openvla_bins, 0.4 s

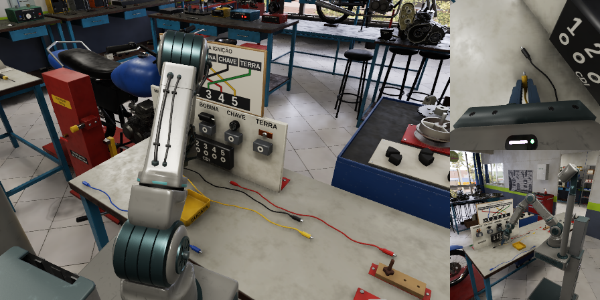R -173 64 1147, -17 53 83, 91 -23 34, 11. Base. Camera 714, -1 -84 -54

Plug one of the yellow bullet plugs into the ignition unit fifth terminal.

153 111 104 129 173 157 0 128 128 128
